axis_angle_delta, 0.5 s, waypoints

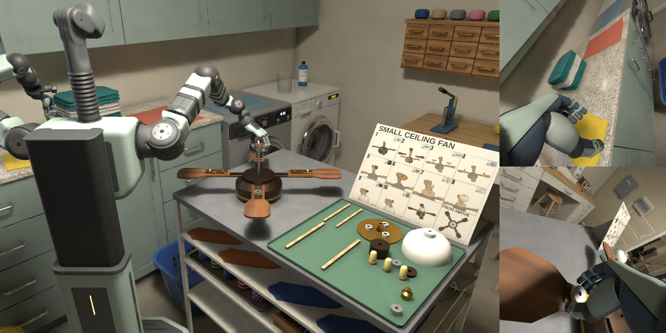R 471 -502 119, 0 0 -100, -42 -91 0, 34, tips 12 16 104, 18 62 105, 3 63 106, -10 60 102. L 425 330 283, 0 0 -100, -99 -17 0, 48, tips 13 -9 104, 17 -70 106, 4 -70 105, -10 -71 103. Base. Camera -998 -497 712, 91 2 -42, 2 -100 -1

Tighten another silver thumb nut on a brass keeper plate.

right position: -0.1 0.1 0.0; rotation: 0.00 0.01 1.00 27.3; gripper: 4.4; thumb: 0.1 -0.5 0.0; index: 0.0 0.5 0.0; middle: 0.0 0.5 -0.1; ring: 0.0 0.7 0.0
left position: 0.1 0.0 0.0; gripper: 4.8; thumb: 0.0 0.0 0.0; index: 0.1 0.0 -0.1; middle: 0.0 -0.1 0.1; ring: 0.0 0.0 0.0
base: 0.0 0.0 0.0
